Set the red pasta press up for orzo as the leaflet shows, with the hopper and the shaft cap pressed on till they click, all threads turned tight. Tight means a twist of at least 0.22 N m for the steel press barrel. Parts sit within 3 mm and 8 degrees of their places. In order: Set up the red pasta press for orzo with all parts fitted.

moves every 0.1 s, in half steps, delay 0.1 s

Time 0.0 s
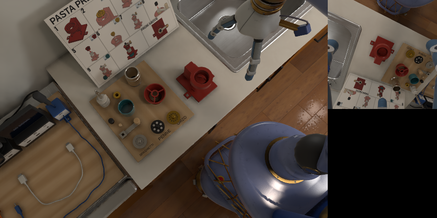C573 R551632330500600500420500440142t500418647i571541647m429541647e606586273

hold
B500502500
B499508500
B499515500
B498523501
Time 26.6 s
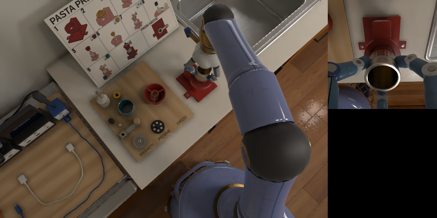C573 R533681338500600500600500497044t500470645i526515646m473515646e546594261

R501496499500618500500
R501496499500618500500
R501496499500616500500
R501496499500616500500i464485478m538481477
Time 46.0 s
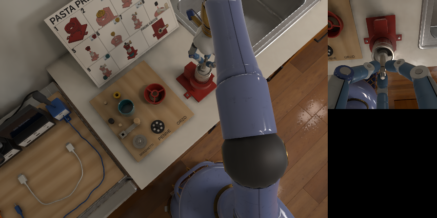C573 R532660338501600498599499511017t500484646i514508646m485509646e539595259

R461480489499500501500t500482500i516509500m484509500
R447518483t500482500i516509500m484509500
R437548479501500501500t500482500i516509500m484509500
R427570476t500482500i516509500m484509500e471504484
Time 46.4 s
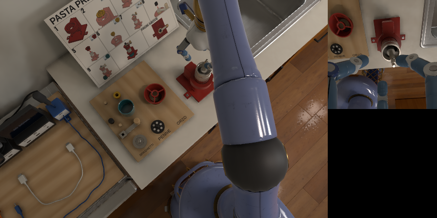C573 R522660335500600498599500511067t500458646i535520646m464521646e537595257

R423578474m489506500
R420584474501500501500
R420584474m498501500
R421580473
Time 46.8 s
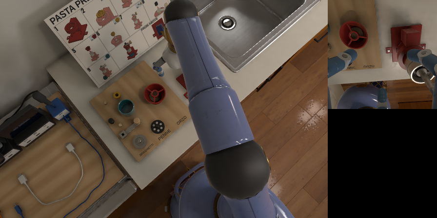C573 R505677329500600498599500511091t500447646i546526646m453527647e529597255

R427576476503500500500
R441562481
R458542486503500503500
R479522494
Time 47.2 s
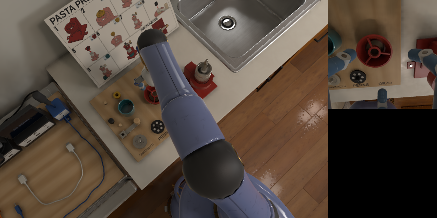C573 R492691325500600500599500510091t500446646i546527646m453527647e522601255

R493506496
hold
hold
hold
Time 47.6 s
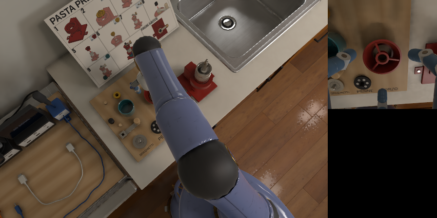C573 R491691324500600500599500511091t500446646i546527646m453527647e522601254

hold
R501500501
hold
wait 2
R499520501
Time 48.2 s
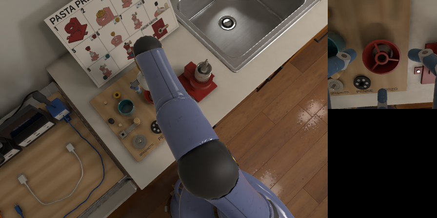C573 R492692325499600500599500511091t500446646i546527646m453527647e522601255

R497542503
R497556503499500499500
R499558501t500503500i497498500m503499500
R500552500t500506500i495497500m504497500
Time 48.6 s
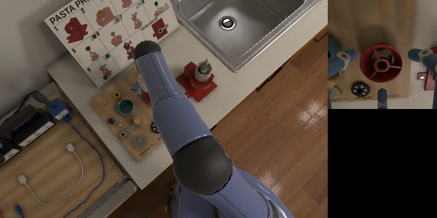C573 R491701325500600499599500511091t500446646i546526646m453527647e518604258

R500542500m504497500
R500524500t500505500i495497500m504497500
Rt500505500i495498500m505498500
Rt500505500i496498500m505498500
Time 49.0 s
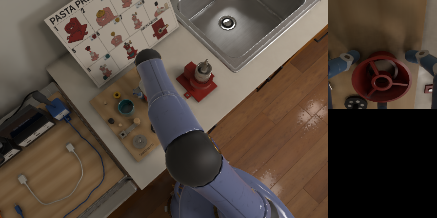C573 R491708325500600500599500511077t500454646i540523646m459524647e516606259

Rt500505500i496498500m504498500
Rt500505500i496498500m504497500
Rt500504500i496498500m504497500
Rt500505500i496498500m504497500
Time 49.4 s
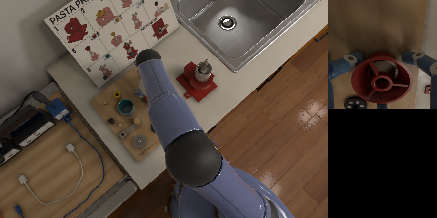C573 R491708325500600500599500511066t500460646i536521646m463521647e516606259

Rt500504500i496498500m504498500
Rt500504500i496498500m505498500
Rt500504500i496498500m505498500
Rt500504500i496497500m505498500
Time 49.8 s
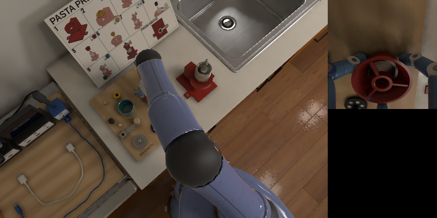C573 R491708325500600500599500511057t500464646i531519646m468519647e516606259

Rt500499500m499500500
Rt500510497i487492496m514491495
Rt500522492i474485488m528483487
R500494500t500531486i464480479m538478478
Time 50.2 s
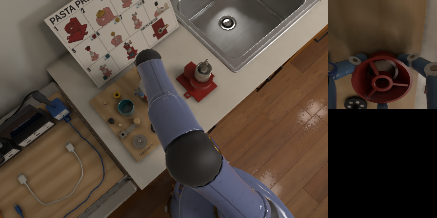C573 R491708325500600500599500511053t500466646i529517646m469518646e516606259

R501472499500498500500t500530487m537479479
R506444500500496500500
R521414506500488500500t500528488
R542398514500480500500
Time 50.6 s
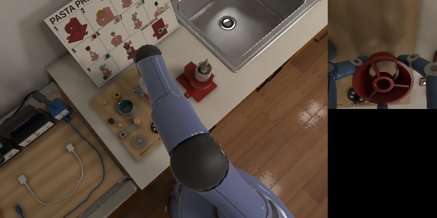C573 R493697326500600500599500515052t500467645i529517646m469518646e521602257

R557394518500472500500
R567396519499466499500
R569396520499464499500
R570396522499464499500
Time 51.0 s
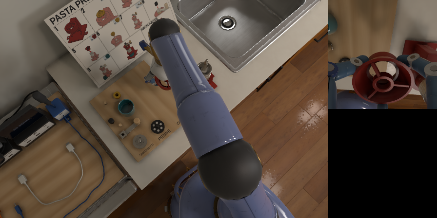C573 R507672330499600500592500540052t500467645i529517646m469518646e532596255

R570398522500462500500
R573404522500462500500
R580430523499460499500
R581462524500458497500
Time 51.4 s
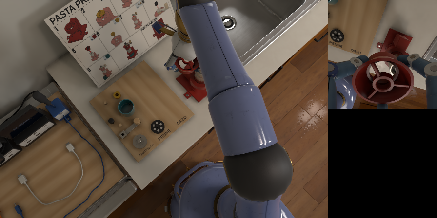C573 R523655335499600500577500564052t500467645i529517646m469518646e540593255

R572494523500462497500
R556510517499470499500
R530512509500484500500
R510504504
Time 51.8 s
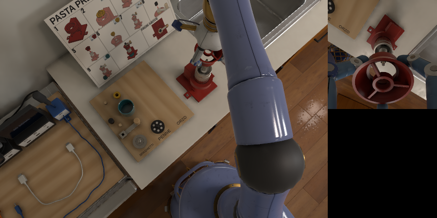C573 R533656338499600500564500577052t500467645i529517646m469518646e543593257

hold
hold
R497524497500498497500
R496550496501496496500
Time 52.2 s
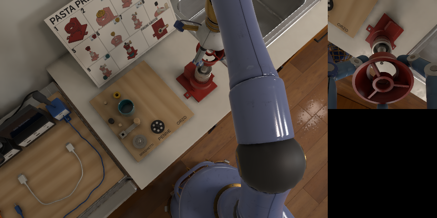C573 R533658338500600500564500577052t500467645i529517646m469518646e543593257

R496566499
R497566500501500499500
R500554500
R501540499
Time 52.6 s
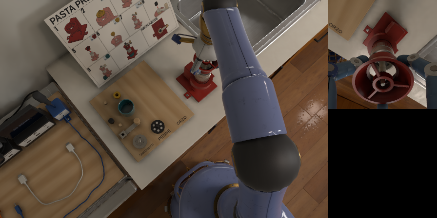C573 R532672338502600501563498578052t500467645i529517646m469518646e542594258

R501530499
R500524500
R500520500
R500516500t500527489m538479479
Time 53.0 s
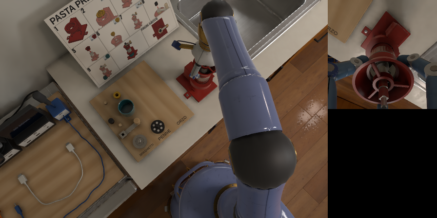C573 R532677338502600501563498578052t500468645i529518645m469518646e541595259

R500518500
R500522500
R500522500i466479481m536478480
hold
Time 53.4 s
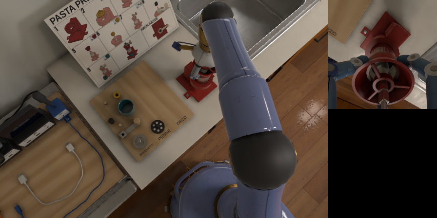C573 R532677338501600502563498578053t500467645i529518645m469518646e541595259

hold
R499516499t500514495i481489493m520488493
R499512499t500501500i499500500m501500500
R499508499t500499500i501500500m500501500
R500504500t500498500i501500500m499500500
R500500500t500498500i501500500m499500500
Rt500497500i501501500m499500500
Rt500491500i508505500m493504500
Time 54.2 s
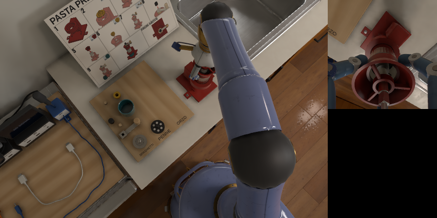C573 R532678337502600501563498578058t500465645i532519646m467520646e541595259

R500494500t500485501i514508500m486507500
R500468500t500484501i514507501m487507500
R500440500m492504500
R500414500
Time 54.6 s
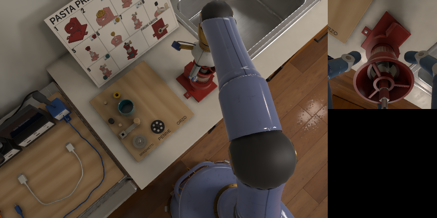C573 R532673337502600501563498578087t500449646i544526646m455526646e542594258

R497404500t500504500i497498500m503498500
R481424496500498500500t500511500i491495500m509495500e494498495
R459452494500494500500t500513500i490494500m511494500
R425482490499490499500t500512500i490494500m511494500
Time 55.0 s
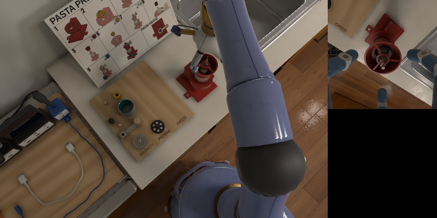C573 R530656337501600502562498578078t500454646i541524647m458524646e542593256

R399506485497486500500t500511500i489494500m510494500
R385532483499486501500t500511500i489494500m510494500
R383550481499484501500t500507500i493496500m507496500
R383558481499484501500t500508498i490494497m510494497
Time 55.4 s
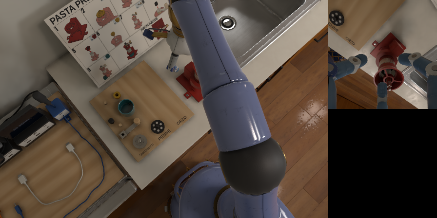C573 R508659334502600501554498584050t500468646i529517647m470517646e534596257

R382562483499484501500t500501500i498499500m501500500
R383562481500484503500t500501500i498499500m502499500
R383562481500486503500t500510497i487492495m513493496
R383562481500486503500t500500501i499500501m500500501
